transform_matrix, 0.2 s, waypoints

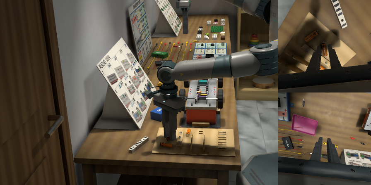R 488 -324 268, 0 0 -100, 35 94 0, 16. L 750 350 24, 0 -1 -100, 47 -88 1, 23. Base. Camera 1076 1739 760, -14 -92 -36, -98 18 -6
right matrix: -0.936 0.352 -0.002 0.488 0.352 0.936 0.000 -0.324 0.002 -0.001 -1.000 0.268; gripper: 0.016
left matrix: 0.881 0.473 0.004 0.750 0.473 -0.881 -0.006 0.350 0.001 0.007 -1.000 0.024; gripper: 0.023
base: 0.000 0.000 0.000

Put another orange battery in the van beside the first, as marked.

right matrix: -0.936 0.353 -0.001 0.488 0.353 0.936 -0.001 -0.324 0.001 -0.001 -1.000 0.268
left matrix: 0.881 0.473 0.004 0.750 0.473 -0.881 -0.006 0.349 0.001 0.007 -1.000 0.024; gripper: 0.000
